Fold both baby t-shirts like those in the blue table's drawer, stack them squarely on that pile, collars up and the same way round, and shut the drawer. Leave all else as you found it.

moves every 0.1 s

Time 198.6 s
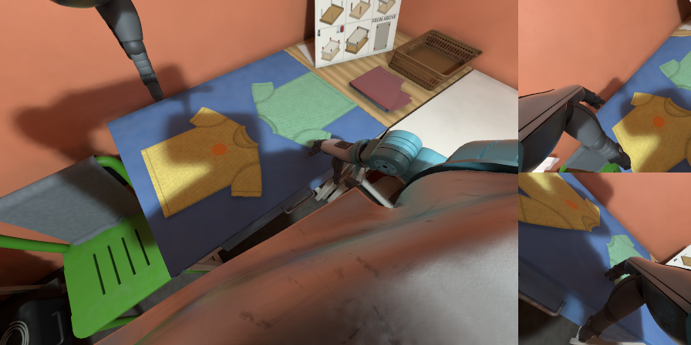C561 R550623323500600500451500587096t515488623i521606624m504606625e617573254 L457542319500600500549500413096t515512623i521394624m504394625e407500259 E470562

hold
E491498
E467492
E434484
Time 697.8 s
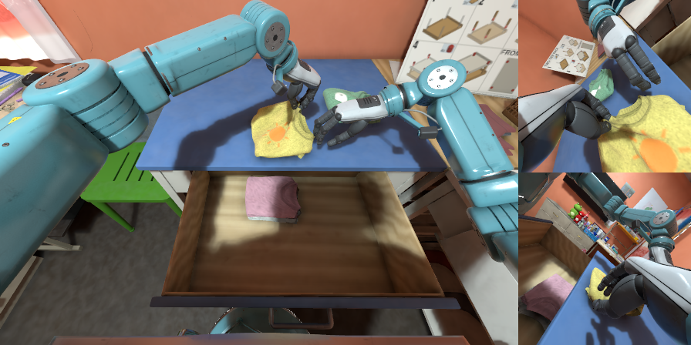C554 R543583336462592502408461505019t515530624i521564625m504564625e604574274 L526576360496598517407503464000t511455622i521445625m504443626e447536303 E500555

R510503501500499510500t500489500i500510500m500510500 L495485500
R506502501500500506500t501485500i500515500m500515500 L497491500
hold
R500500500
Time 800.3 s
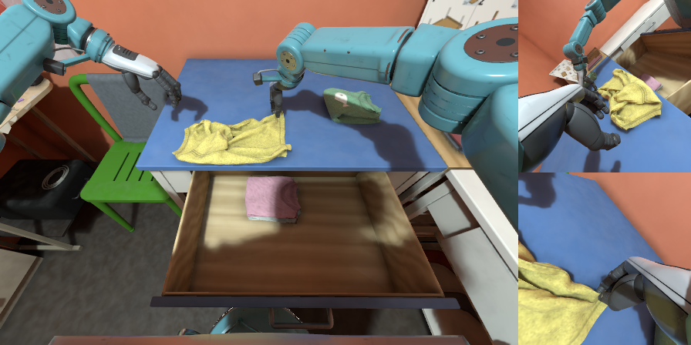C554 R514592373502599483489517598000t512548621i521554624m504558625e563527303 L438572358514599501401514495042t515482624i522424625m504424626e398541291 E500555

R504489494500502500500
R503490492504502501500
R502490489509501501500
R502490487512500501500
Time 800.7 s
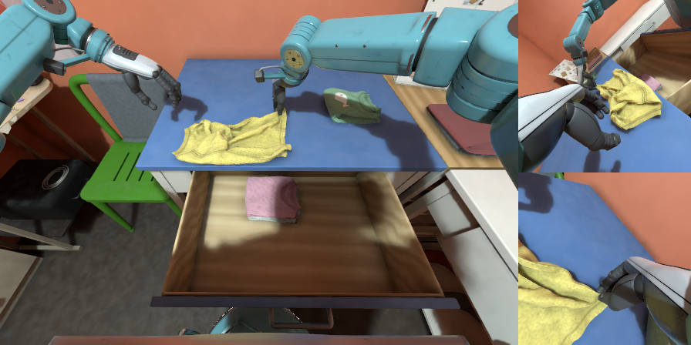C554 R516587370501599489491511599000t512548621i521554624m504558625e569521301 L438572358514599501401514495042t515482624i522424625m504424626e398541291 E500555

R502491486512500501500e520481493
R502494485513500501500e518482492
R501496483515500502500
R501498482516500502500
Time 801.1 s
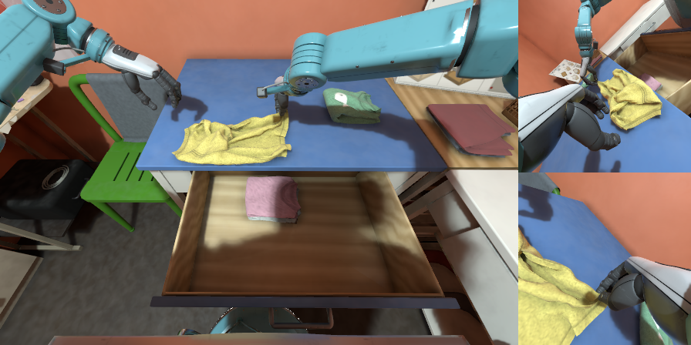C554 R516585365500600509491491599000t512547621i521553624m504558625e577515298 L438572358514599501401514495042t515482624i522424625m504424626e398541291 E500555

R501499482517500502500
R501501483517500502500
R500504484516500502500
R500506484516500501500e506511501
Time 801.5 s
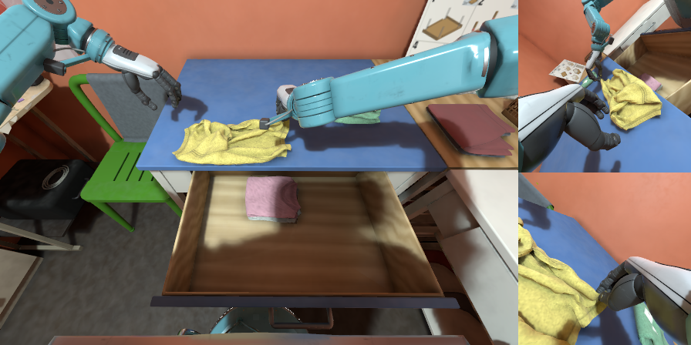C554 R516585358497595532491468594000t512547621i521553624m504558625e583517297 L438572358514599501401514495042t515482624i522424625m504424626e398541291 E500555

R501507485517500501500e501514503
R500508486516500502500e501515503
R500510489514500502500
R500509490513500501500
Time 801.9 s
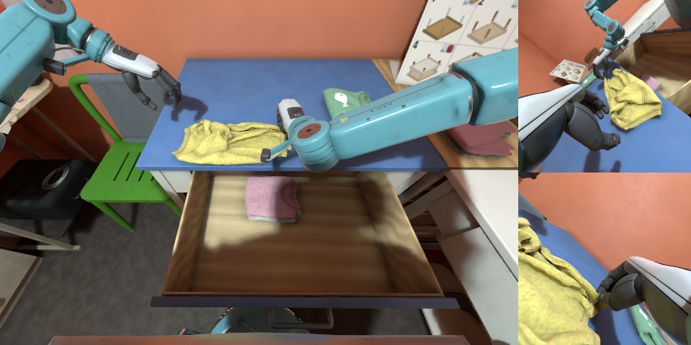C554 R516588353495585553492447585000t512547621i521553624m504558625e583523298 L438572358514599501401514495042t515482624i522424625m504424626e398541291 E500555

R500511490513500501500e499526504
R500510494511500501500e501527502
R500509497509500501500e501524501
R500507498508500501500e501520500
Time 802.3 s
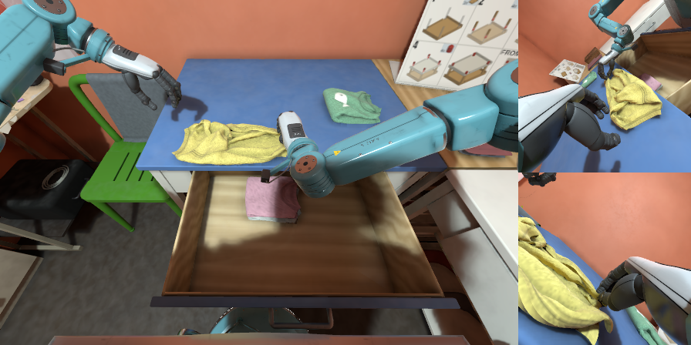C554 R516591351494575565493434575000t512547621i521553624m504558625e583533299 L438572358514599501401514495042t515482624i522424625m504424626e398541291 E500555

R500508498507500501500e501519500
Re500511500
hold
hold
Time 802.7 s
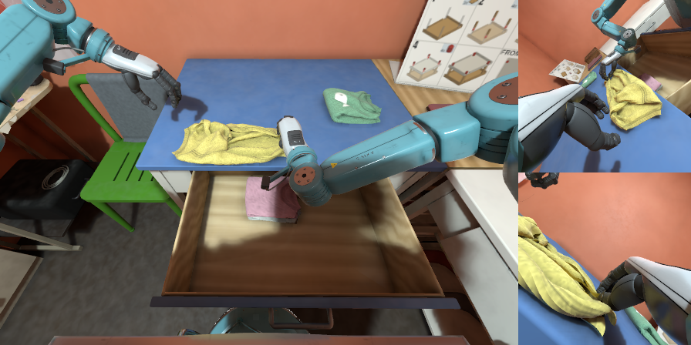C554 R516592351493571570494430571000t512547621i521553624m504558625e583537299 L438572358514599501401514495042t515482624i522424625m504424626e398541291 E500555

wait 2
R500499500t507521488i499484492m501490495
R501498500t505509496i499492497m500494498
R507499499t504489502i500507501m500504500
R512500499t504482503i501511501m500507500e515505494
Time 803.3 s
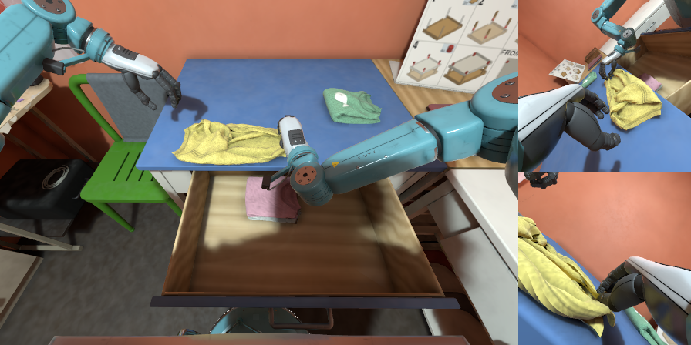C554 R517592350493571570494430571000t511545622i521554624m504558625e584537299 L438572358514599501401514494042t515482624i522424625m504424626e398541291 E500555

R515500498t505481503i501512501m501507500e520509492
R516500498t501489502
R516500498t500497500i500502500m500501500
R516498499500499499500t499497500i500502500m500502500
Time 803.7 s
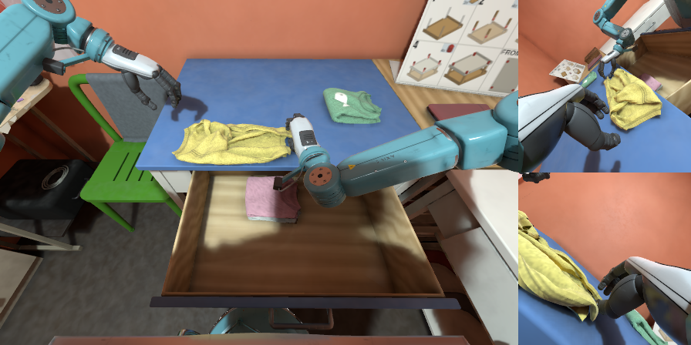C554 R524592349493571570494430571022t516529624i521566625m504565625e592539296 L438572358514599501401514494042t515482624i522424625m504424626e398541291 E500555

R513491498495496499500t499494500i500504500m500505500
R510482498490493498500t500495500
R508477497487491498500e524464484
R507478496487490498500t500498500i500502500m500502500e522464482
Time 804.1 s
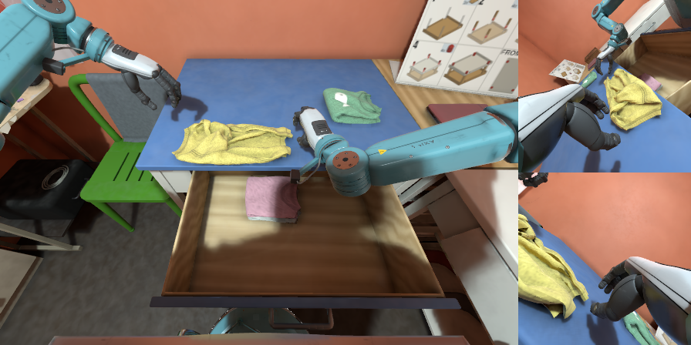C554 R528586348490579561486438577031t515524624i521569625m504570625e601530291 L438572358514599501401514495042t515482624i522424625m504424626e398541291 E500555

R502481494488490497500t500496500i500504500m500504500e517469484
R497484492490489497500e511474487
R493485491491489496500e507480490
R493485492491489496500e507483490
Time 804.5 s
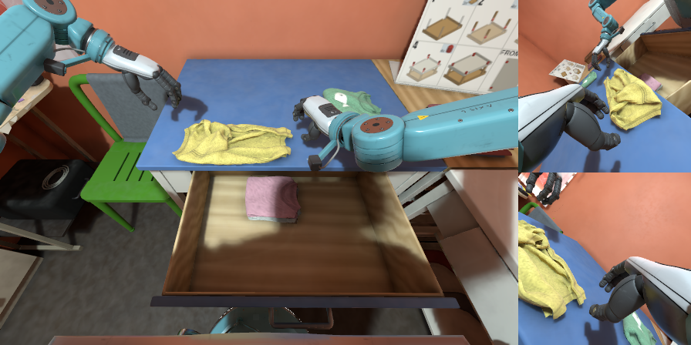C554 R527580345485588546471452583038t515520624i521573625m504574625e606519285 L438572358514599501401514495042t515482624i522424625m504424626e398541291 E500555

R493485492491489496500e504481491
R493486491491489497500
R492486491490490496500
R492486492491490497500
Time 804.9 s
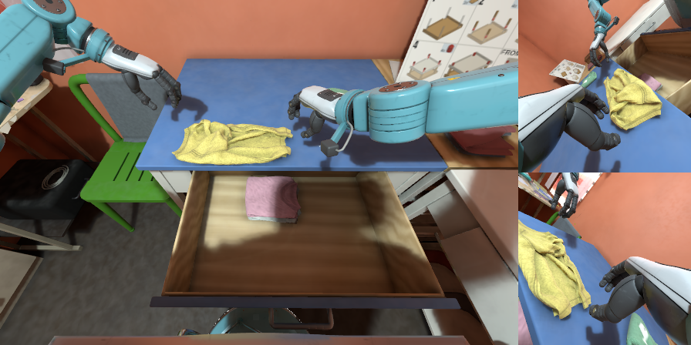C554 R525575341484593534457463582038t515520624i521573625m504574625e606509281 L438572358514599501401514494042t515482624i522424625m504424626e398541291 E500555

R495491495495494498500e497486496
R499497498
R500500500499500500500
R500500500
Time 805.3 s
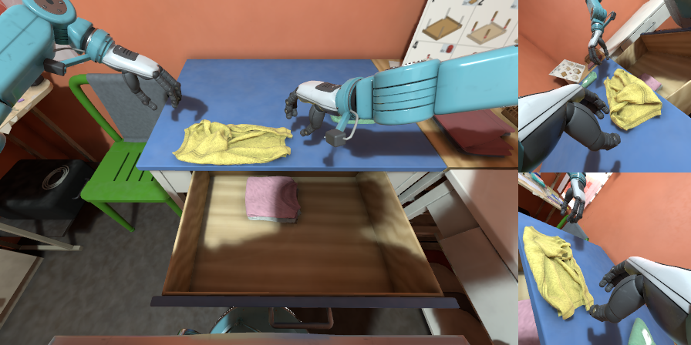C554 R523572339484595526451469581039t515520624i521573625m504574625e605506281 L438572358514599501401514495042t515482624i522424625m504424626e398541291 E500555

hold
hold
R485501498499493498500 L501501501t500499500i500501500m500501500
R469501497498487497500 L502501502
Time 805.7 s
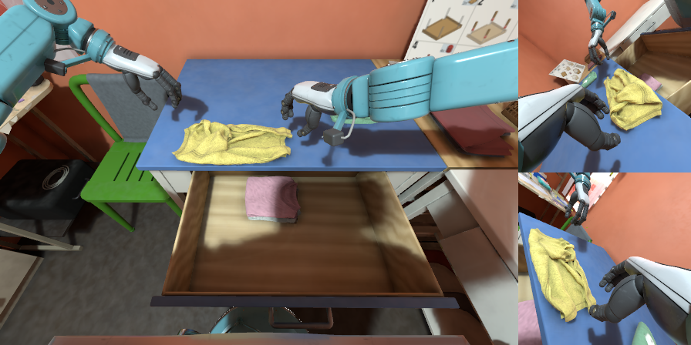C554 R519572339484596524445471578039t515520624i521573625m504574625e604505281 L438572358514599501401514495041t515481624i522425625m504425626e398541292 E500555

R461500497497484496500 L502502503
R461500496497484496500e462479512 L502502503
R462500496497484496500e459479510 L502502503
R463501496497484497500e459482508 L501502503
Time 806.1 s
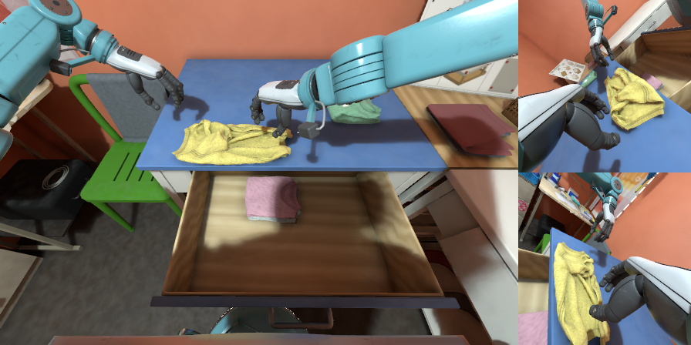C554 R503572337485598516427478565039t515520624i521573625m504574625e589497287 L439573359514599501401514494040t515481624i521425625m504425626e400541292 E500555

R469501497497487497500e464485505 L501501503
R475501497498489498500e467488503 L502501502
R478501498498491498500e469489501
R474500499499490498500 L501501502
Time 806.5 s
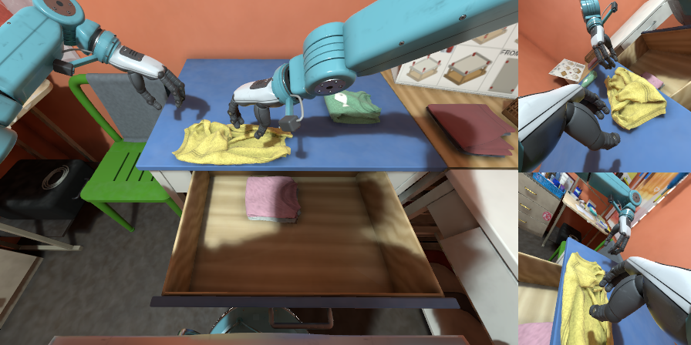C554 R492573336487599511417483553039t515520624i521573625m504574625e574492288 L440573360514599501401514495040t515481624i521425625m504425626e401541293 E500555

R467500498498487497500 L501501503
R464501496497484497500 L502502503
R464501496496484496500 L502502503
R462503496497485496500 L503504502t500498500i500501500m500501500
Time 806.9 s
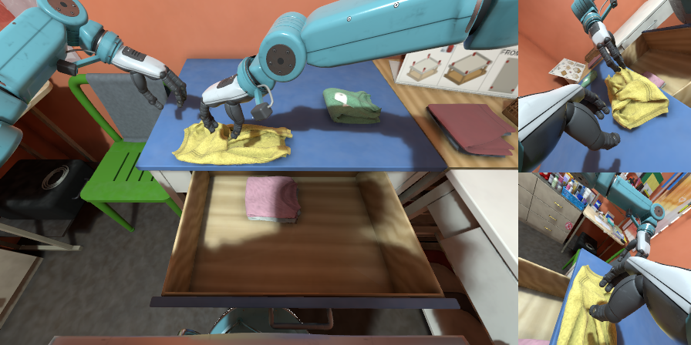C554 R479573334490599504408489538039t515520624i521573625m504574625e570506297 L440574361514599501401514494040t515481624i521425625m504425626e402541294 E500555

R463507497498487496500 L506506500t500494499i499503500m500503499
R464511498499489495500 L509510498t500499500i500501500m500501500
R464512499500490495500 L509510497t500501500
R464512499500491495500 L508510497
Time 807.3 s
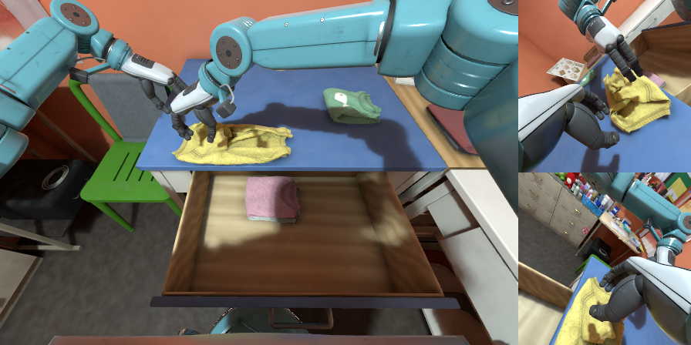C554 R463577333497600500402497520039t515520624i521573625m504574625e555517301 L444578360514599501401514494037t515479624i521427625m504427625e402543294 E500555

R464512499500491495500e455530499 L509510498
R464512499500491495500e453532494 L510510498
R464513499500491495500e446530487 L509510498
R472509499500493496500 L507507498
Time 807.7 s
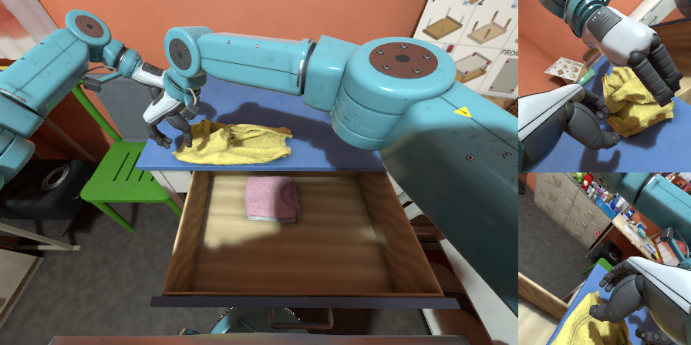C554 R448582332505600499400505506039t515520624i521573625m504574625e534530299 L448582360514599501401514494038t515479624i521427625m504426625e402546293 E500555

R486505499500496498500 L503504499
hold
hold
hold
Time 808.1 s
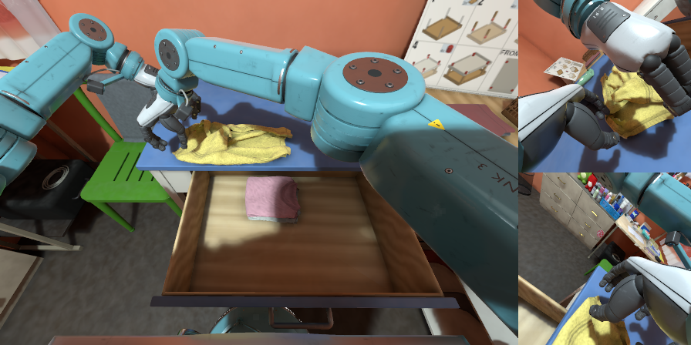C554 R446583332506600499400506504039t515520624i521573625m504574625e528532296 L448583360514599501401514495038t515479624i521427625m504426625e402546293 E500555

hold
hold
R499514501t500499500i500501500m500501500 L503515501t500504500i500497500m500497500
R497527502 L505528503
R497532502 L505532503
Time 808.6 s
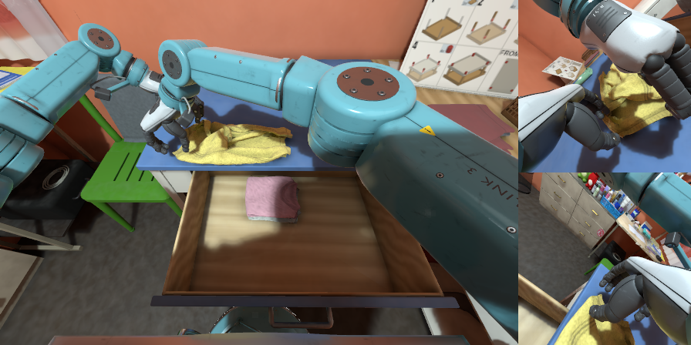C554 R446589333506600499400506505040t515519624i521574625m504574625e527535296 L449588360514599501401514495043t515482624i521424625m504424625e404549293 E500555

R499525501t500501500 L502525501t500499500i500501500m500501500
R501514499t500505500i500497500m500499500 L502515500
R502505500t501511498i499493499m500497499 L502506500t500497500i500502500m500503500
R504503500t502521495i499487497m500493498 L503504500t500496500m500501500
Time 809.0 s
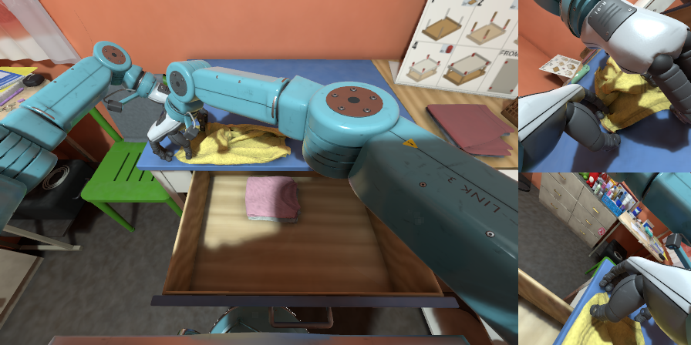C554 R446595333505600500400505505036t515522624i521572625m504574625e526539296 L450594361514599501401514494042t515483624i521425625m504425625e405552294 E500555

R504503501t503529491i499481495m500490497 L503504500t501488498i499506499m500503499
R503502500t503525492i500485496m500491498 L504504500t502475495i499514497m500507498
R502502500t502514495m500493499 L504504500t503463488i499521494m501511496
R503501500t500505499i500495499m500496500 L504502500t503471490i500519495m501511497
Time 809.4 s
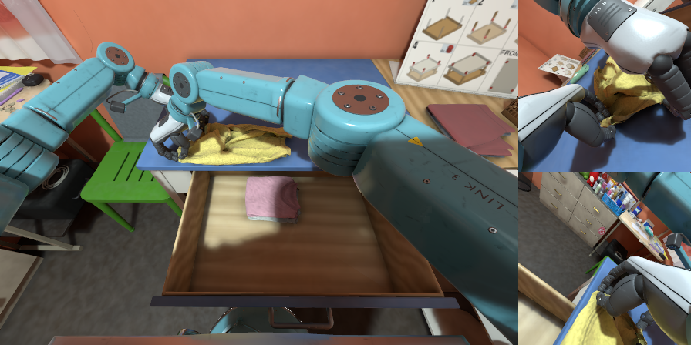C554 R447595333505600500400505505002t517544619i521559622m504563622e528539296 L451595360514599501401514495010t517461620i520438623m504433623e406552293 E500555

R503500500t500501501i500496500m500498501 L502501501i500513496m500509498
R504501501t499498502i500498500 L502501501t501491498i500510497m500506500
R504501501t499496502i500498500m500499501 L503501500t501493498i499510497
R504501500t499495503i500500501 L504501500t500495499i499509498
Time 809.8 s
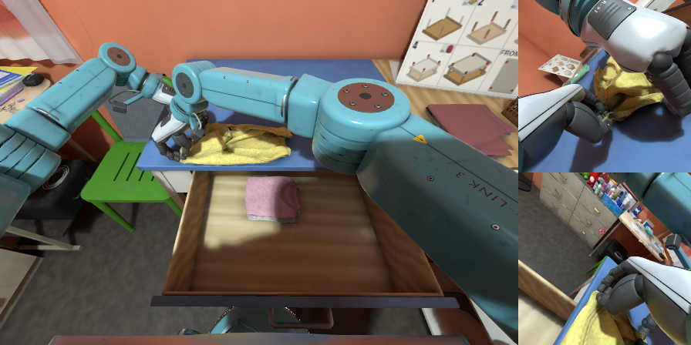C554 R448595333505600500400505505002t516543620i521559623m504562624e530539297 L452595361514599501401514495000t517455619i521440623m505441622e406552294 E500555

R504501500t499496502i500499501 L503502500t500497500i499509498m500502501
R504502501t500498501i500498500m500499500 L503502501t500498500i500508498
R504502501t500498501 L503502501t500499501i500507499
Rt500496502i500499500m500499501 L503502500t499501501i500505499
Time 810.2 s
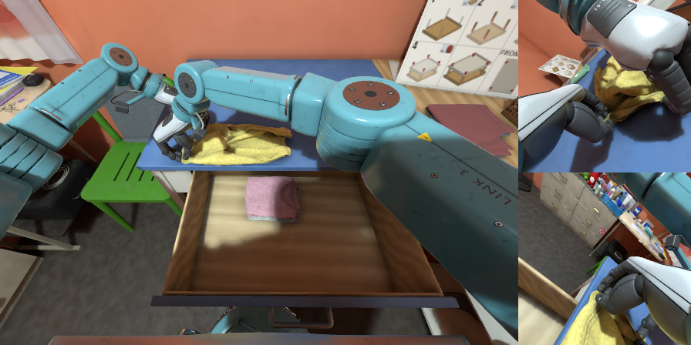C554 R449595333505600500400505505004t516542621i521560624m504561624e532539298 L453595361514599501401514494000t517457620i521441624m504443623e407552294 E500555

Rt499494502m500500501 L502502500t499503502i500503500m500499501
Lt499503502i500501500
Rt500497501i500498500m500499500 Lt500500501i500502500m500500501
Rt501508497i499491497m500495498 Lt501489496i499509497m500504499
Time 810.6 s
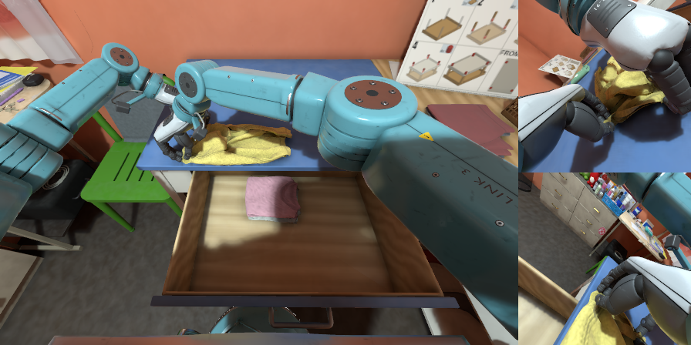C554 R450595333505600500400505505005t516540622i521560625m504561625e532539298 L454595361514599501401514494002t516460623i521443624m504443624e407552294 E500555

Rt502519492i499484494m500491497 Lt503477489i499517493m500508497
Rt503525487i499481491m500490495 Lt503473486i499519491m500509496
Rm500491496
Ri498481491 Li497519491m500506497
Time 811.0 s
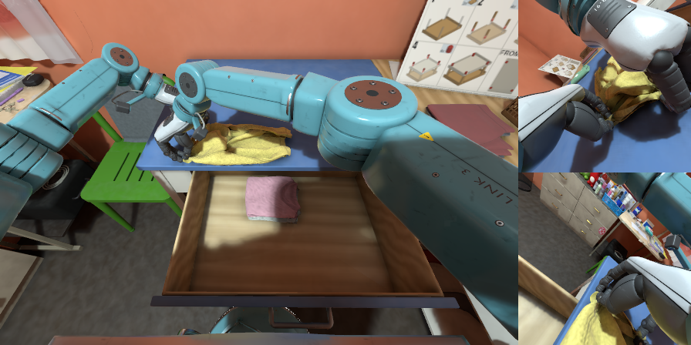C554 R450595333505600500400505505000t516545621i524557624m504557623e532539298 L454595361514599501401514494000t516457621i524444624m504447623e407552294 E500555

Lt503475487m501507497
Rt503522489i496482492m501492497 Lt503475487
R500500500 L500501500i493517492
R501494500500500501500i496481492 L501494500499500502500t503475487m500508497
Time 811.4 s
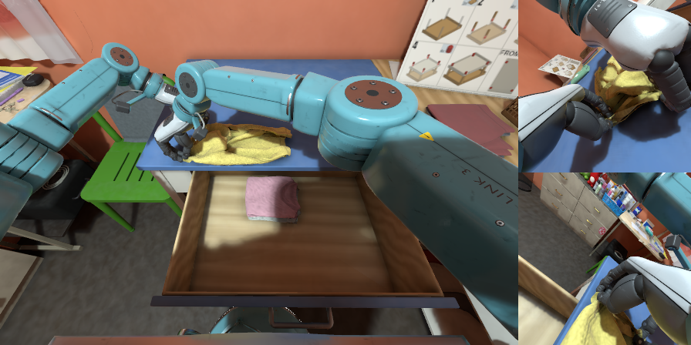C554 R450595333505600500400505505000t515546621i522557624m504557624e532539298 L454595361514599501401514494000t515455621i524445624m505447623e407552294 E500555

R503486500500500503500t504523488m501491496 L502486500499500504500
R503480500500500504500i497480491 L504480500500500505500i496520491
R503480499500500504500m500490496 L504479500500500505500e500484504
R501487499t504524488i496481491 L502487501t505475487m501509496
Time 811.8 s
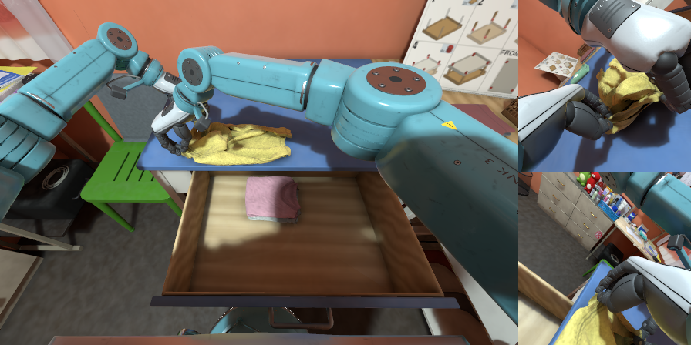C554 R451587333500600500400500505000t514546621i522555625m504556624e537536300 L455587361507600501400507494000t515456622i524446625m504447624e407548295 E500555

L500495501t504474486
R500500500i498480490 Li495520490
Ri498479490m502489495 Lm500510495
Rt506524487i499478490
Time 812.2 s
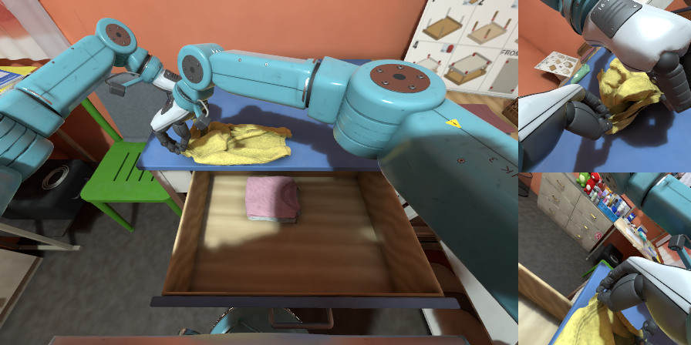C554 R451587332500600500400500505000t515546621i523556625m504557625e537535300 L455587361507600500400507494000t514455622i522445625m504447624e407546296 E500555

hold
Lm501509496
R500500500t505525487
R501498500 L502498500
R506491500500500501500 L506492500500499502500
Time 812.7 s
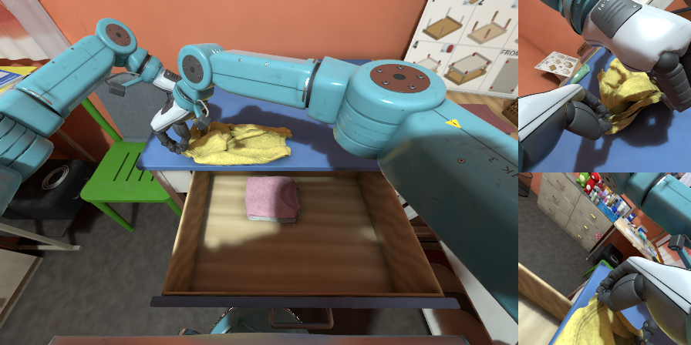C554 R451587332500600500400500505000t514546622i521556625m504556625e537535300 L455586361507600500400507494000t514455622i522445625m503447624e407546296 E500555

R510484500500499502500t505525486i498478489m501488494 L509485499501498503500
R512481500500499503500 L511482499502497504500
R513482500500499503500 L512483499501497504500
R518481500500499504500 L517482500501498504500
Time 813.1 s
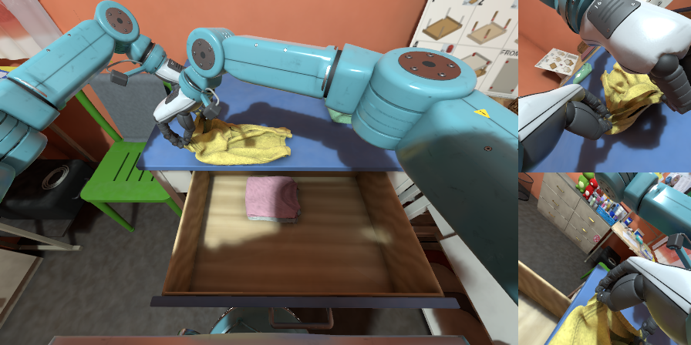C554 R455580332497600500400497503000t515546622i523555625m505557625e545532302 L459580360502600502400502491000t514455622i522445625m503447624e407543296 E500555

R523480500500499504500 L521481500501498504500
R525480500500500505500 L523481499501498503500
R525482500499500505500 L523482499500498503500
R528486500499500505500 L526485499500498504500
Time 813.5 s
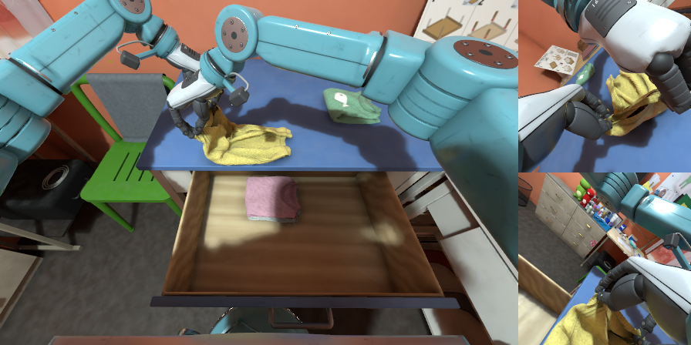C554 R465572332490599500401490503000t515546622i523555625m505557625e558530303 L468572360497600503401497488000t514455622i522445625m503447624e412538299 E500555

R531489499500500504500 L529489500501498504500
R533491500500500504500 L531491499501499504500e519488506
R533492500500500505500 L530493499501498503500
R535497500499500505500e538506493 L531496500501498503500
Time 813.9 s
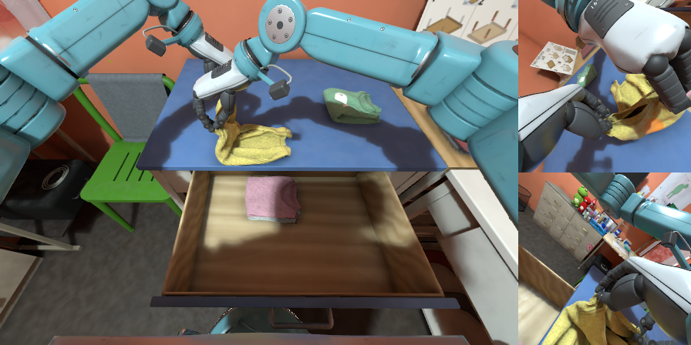C554 R478567332483599501401483503000t515546622i523555625m505557625e573532302 L480568360491600504401492485000t514455622i522445625m503447624e420534301 E500555

R536501500499500506500e538509491 L533501500500498504500
R537504500500500506500 L534503499500498504500
R533504500500500505500 L530503499501498503500
R519502499 L517502500
